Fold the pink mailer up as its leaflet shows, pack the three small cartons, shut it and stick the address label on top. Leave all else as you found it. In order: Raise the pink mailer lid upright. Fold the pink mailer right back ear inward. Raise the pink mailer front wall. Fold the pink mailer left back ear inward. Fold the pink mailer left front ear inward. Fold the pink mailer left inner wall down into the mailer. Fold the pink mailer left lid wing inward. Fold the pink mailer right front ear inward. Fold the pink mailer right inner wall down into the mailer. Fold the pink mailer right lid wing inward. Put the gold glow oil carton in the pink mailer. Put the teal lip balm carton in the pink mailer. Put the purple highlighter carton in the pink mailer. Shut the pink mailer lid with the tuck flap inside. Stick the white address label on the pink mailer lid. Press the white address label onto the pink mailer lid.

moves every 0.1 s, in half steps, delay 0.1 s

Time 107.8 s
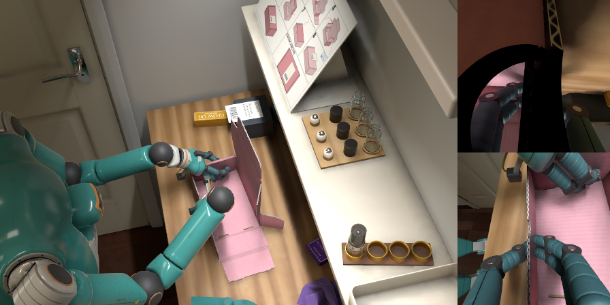C552 R454887501471585544594515532000t500491644i512504644m488505645e422858422 L468891541573565523470499595006t500511645i512487646m488488647e353870522

hold
hold
hold
R499530497 Lt500498500m500502499
R499532497 Lt500499500m500501500
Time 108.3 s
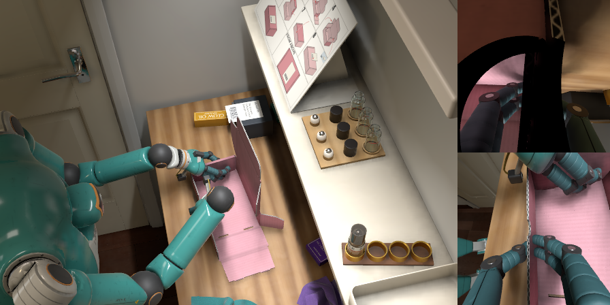C552 R454887501471585544594515532000t500491644i512504644m488505645e422858422 L468891541574562524470499595007t500511645i512487646m488488647e352870521

R499536497 Lt500501500i500499500m500499500
R497538497 Lt500503500i500497500m500497500
Lt500504500i500496500m500497500
L500506500t500500499i500501500m500501500
L496504499503498492500t500505500i500496500m500495500
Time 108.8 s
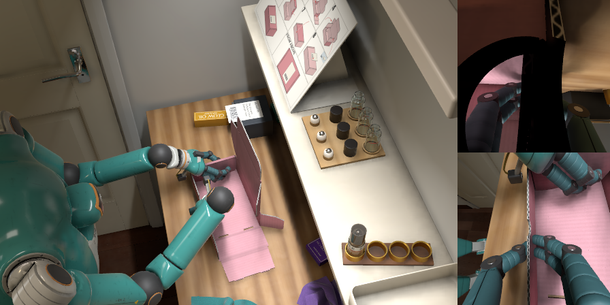C552 R454887501472585545594515532000t500491644i512504644m488505644e422858422 L469890541575562524470499595012t500514645i512484646m488485647e352870521

L492498497t500505500i500497500
L489482496t500508500i500494500m500493499
L487464495t500504500i500497500m500497499
L484448497496504494500t500506501i500494501m500494500
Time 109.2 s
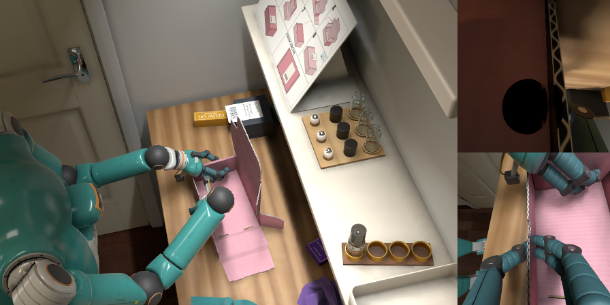C552 R454887501471585545594515532000t500491644i512504644m488505644e422858422 L467889540576560525469499595021t500519645i512481646m488481647e350871520

L478442497487508494500
L468442500481512493500t500507500i500494500m500494500e473496529
L464446507477516492500t500504500i500497500m500497500e469494536
L464454524475518492500t500506500i500494500m500495500e462488550
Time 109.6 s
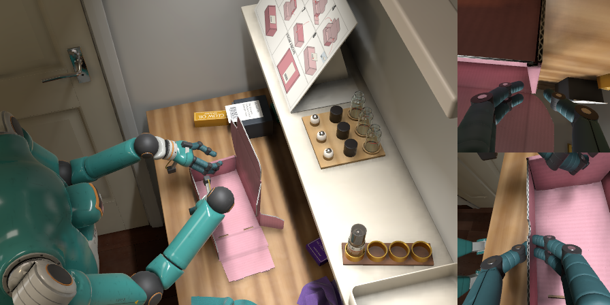C552 R454887501471585545594515532000t500491645i512504644m488505644e422858422 L462876539580558517474508596033t500526646i512475647m488475647e346871524

L464464543475518492500t500503500i500496500e460482560
L465468553475518492500t500506500i500494500m500494500e460478562
L470474551474518491500t500503500i500497500m500496500e464476555
L483476537474518491500t500506500i500494500m500494500e479478543
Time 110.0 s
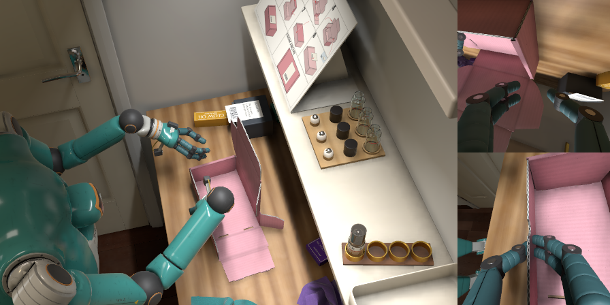C552 R454887501471585545594515532000t500491644i512504644m488505644e422858422 L453867546584554496488526596044t500531646i512470647m488470647e338867536

L499478521474518491500t500503500i500496500m500496500
L519480513475518492500t500506500i500494500m500494500
L538480513475518492500t500503500i500497500m500497500
L555480517474518491500t500506500i500494500m500494500
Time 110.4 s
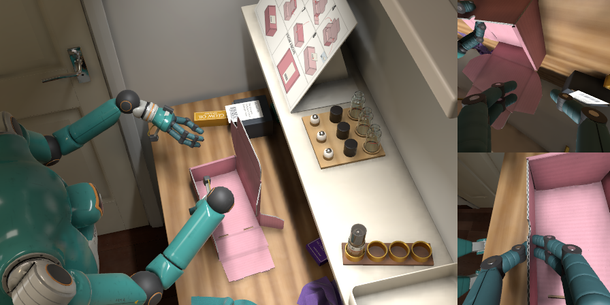C552 R454887501472585545594515532000t500491644i512504644m488505644e422857422 L452861551586545476503544590054t500536646i512465647m488465647e336863544

L570484518474518491500t500504500i500496500m500496500
L587486517475518492500t500506500i500494500m500494500
L590488516477516492500
L560494510485508495500
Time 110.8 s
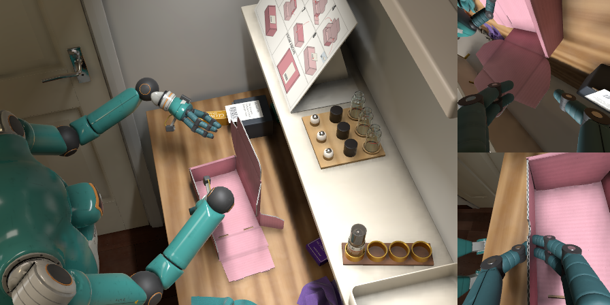C552 R454887501472585544594515532000t500491644i512504644m488505644e422858422 L466856554584532457518559579065t500542646i512459647m488459647e352857548

L521502505
L503506503499500502500
hold
hold
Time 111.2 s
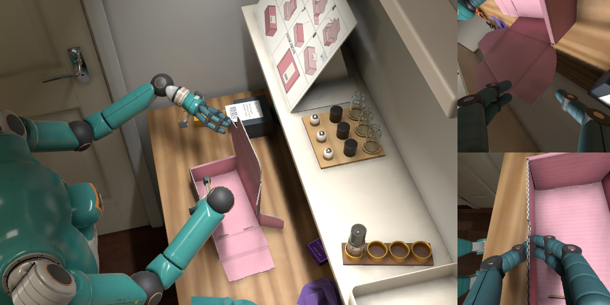C552 R454887501472585545594515532000t500491644i512504644m488505644e422858422 L473855555583527451523563574070t500544646i512457647m488457647e361854549

L517504476502502501500
L526504454502500501500
L524502455505486510500
L511502474505470523500e487516487
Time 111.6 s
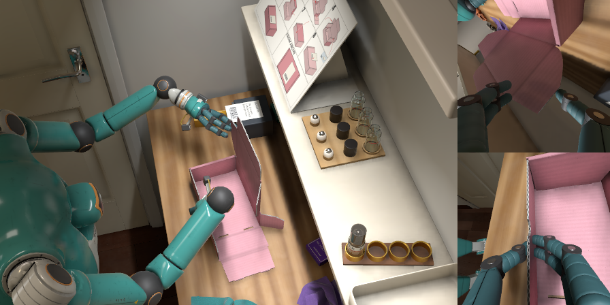C552 R454887501472585544594515532000t500491645i512504644m488505644e422857422 L476855550582528451523563574070t500545646i512457647m488457647e363854547

L497496478502462532500e487512489
L490494475497456539500e499508489
L489494471489456543500
L490494467483458543500t500496500m500499500
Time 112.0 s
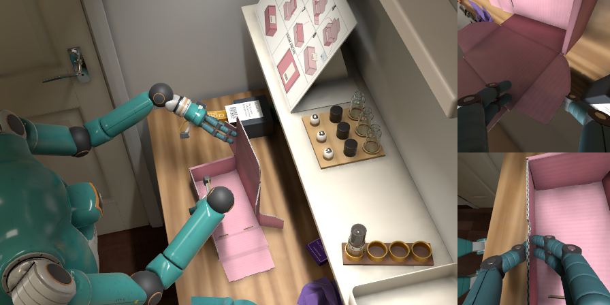C552 R454887501471585544594515532000t500491645i512504644m488505644e422857422 L476855545584548473489563577074t500548646i512457647m488456647e360857545

L495494460481466538500
L502496452481474530500t500496500
L512500447t500496500
L518504443500502500500t500495500
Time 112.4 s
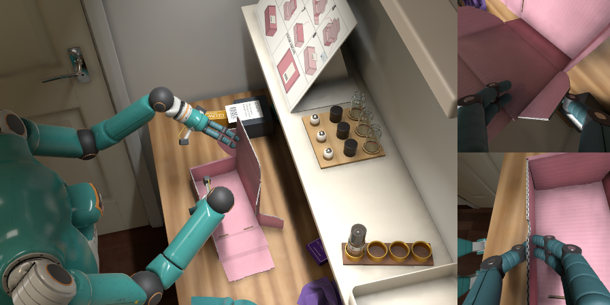C552 R454887501471585544594515532000t500491645i512504644m488505644e422858422 L474854537574566486455564562073t500547646i512457647m488456647e368856541

L519506445513520479500
L514508458521528469500
L493504502508512488500t500495500
L474500546495494509500t500495500e485498514
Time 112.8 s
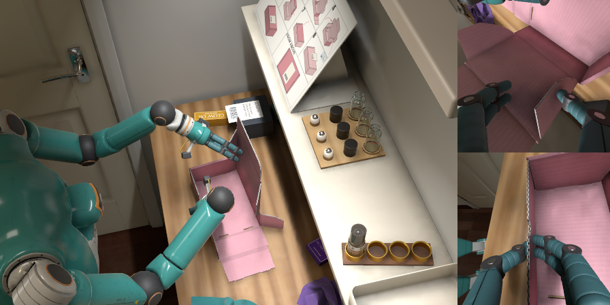C552 R454887501472585545594515532000t500491645i512504644m488505644e422858422 L477854526579559484468563571072t500546646i512457647m488456647e367858538

L464502572497498501500e466500526
L459506575506512487500e437506535
L430508556508512488500t500501500
L407502531t500503500
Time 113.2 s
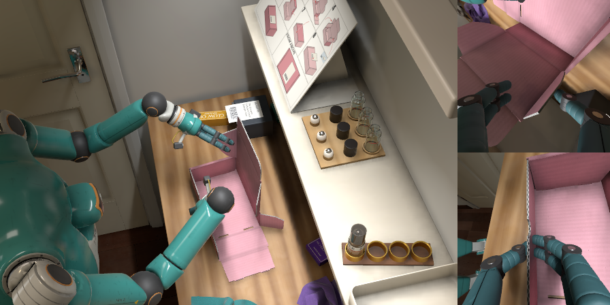C552 R454887501471585545594515532000t500491645i512504644m488505644e422857422 L470854538580557482471563572068t500542646i512457647m488456647e359859543

L432502513
L477502505
hold
Lt500501500
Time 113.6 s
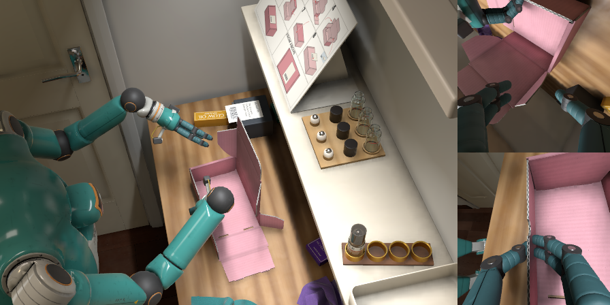C552 R454887501472585545594515532000t500491645i512504644m488505644e422857422 L456854542581555482474562574071t500544646i512457647m488456647e345861546

R497534497t500519491i500488495m500488495 L499506502
R497518497t500507498i500496499m500496499 L484518497
R497504497t500499500i500501500m500501500 L469534491
R497502497t500498500i500502500m500502500 L460540488
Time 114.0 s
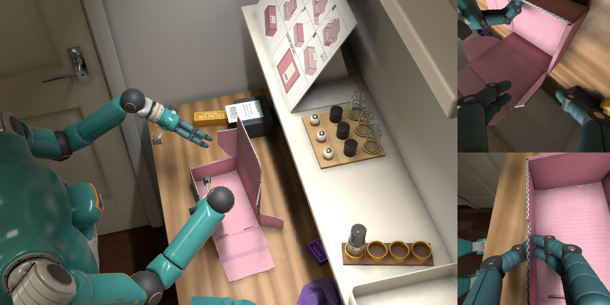C552 R454887501471585544594515532000t500490645i512504644m488505644e422857422 L455856542581556482474562574071t500545646i512457647m488456647e344862545

R497502497t500497499i500503499m500502499 L456538487e446518473
Rt500497500i500504500m500503500 L455540484e445516470
R499500497t500494500i500508501m500507501 L459540484497500503500t500498500i500502500m500503500e452514473
R507478492i500508502m500507502 L478528484488490515500t500496500i500503500
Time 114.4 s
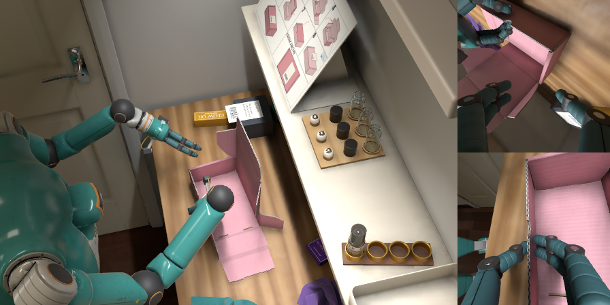C552 R454887500471586543594516531004t500487645i512508644m488508644e422857422 L446863539581555482474562574071t500545646i512457647m488456647e332865540

R517452482i500506502m500506502 L496512482478480526500t500497500m500503500
R522442467t500499500i500504501m500504501e533486478 L507502479474476531500t500496500i500503500m500503500
R521446452e543490454 L508504477474474533500t500489499i500509499m500509499
R520450431e550490428 L507504479476474534500t500496500i500505500m500505500
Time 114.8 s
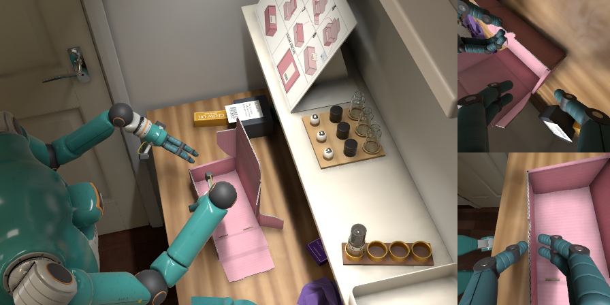C552 R457878497472586543594515531016t500482645i512515646m488515646e426856421 L443866535574565483456566561065t500541646i512459647m488459647e336867537

R518456417500500500500t500499500i500502500m500502500e548490415 L507506479476474534500t500493499i500506499m500506499
R511472438502506501500e529496429 L509506480474476533500t500499500i500502500m500503500
R500494470502510501500t500498500i500502500m500502500e507506456 L509508480473476535500t500495500i500504500m500504500
R493502489503512499500e495510471 L508508482474474533500t500498501
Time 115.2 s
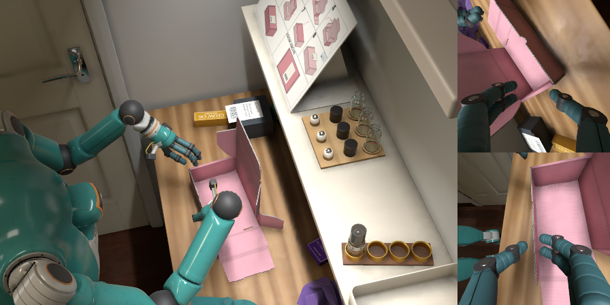C552 R461868482473586544594514529019t500481645i512517646m488518646e435854405 L445867531560578482431562538050t500534645i512466646m488466646e349866535

R494500492503512497500i500502500m500502500e493510472 L508508482474474533500t500495500i500504500m500503500e549484498
R495502490503512497500t500499500m500501500e493508472 L507510479474476533500t500487497i500510498m500510498e539478516
R495502490505512498500t500498500i500502500m500502500e493508472 L507512479476474534500t500496500i500504500m500504500e533472528
R495502490505512498500m500501500e493508472 L509514480474474533500i500503501m500504501e528472529
